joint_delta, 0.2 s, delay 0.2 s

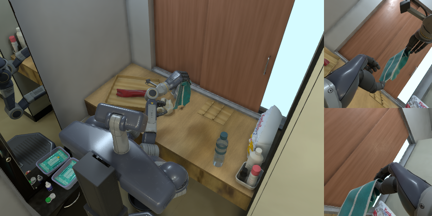R joints -59 69 27 54 -104 -55 61, 659 119 1183, 81 -25 -53, 51 -16 85, 0, tips 17 46 122, 22 59 125, 4 56 125, -13 51 122, -28 54 109. L joints 19 -3 -9 98 121 -24 -45, 553 183 995, 70 -71 7, -63 -66 -40, 40, tips 15 -20 124, 21 -74 125, 4 -74 125, -13 -75 122, -27 -77 109. Torso joints 552. Base. Camera -410 -548 2235, 55 43 -72, 60 -80 -1

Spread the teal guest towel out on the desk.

Rt501516492i499486494m500495498r500500500l500500500 L500500500500500500500501t500500500i500500500m500500500r500500500l500500500 B500500500
